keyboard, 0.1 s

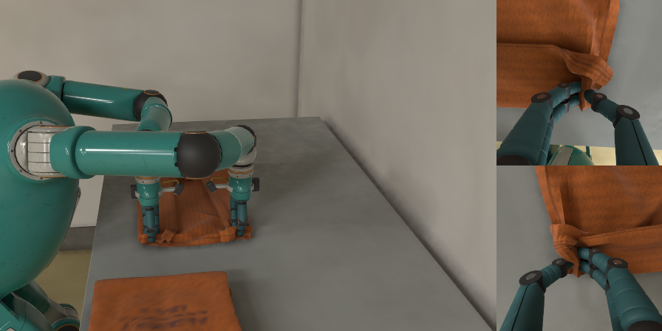R -15 742 1404, -1 100 2, -15 -2 99, 2, tips 0 -15 145, 12 4 146, -12 5 146. L -231 742 1369, 0 100 2, 15 2 -99, 2, tips 0 15 145, 12 -4 147, -12 -5 146. Base. Camera 763, 0 38 93, 100 -1 0

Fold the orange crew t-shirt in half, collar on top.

R> x2 L> x2
